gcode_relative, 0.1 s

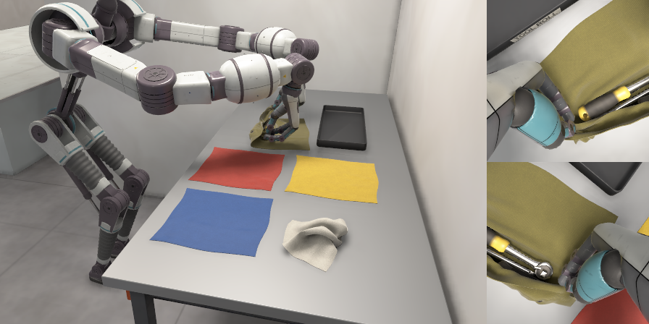R 804 -153 910, -77 -3 -64, 64 3 -77, 0, tips 19 63 148, 30 64 154, 4 69 155. L 799 88 917, -76 -6 -65, -65 -4 76, 0, tips 22 -50 151, 26 -68 153, 9 -56 79. Base. Camera 1040 -1446 1435, -22 87 -44, 97 24 0

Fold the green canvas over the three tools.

G4 P0
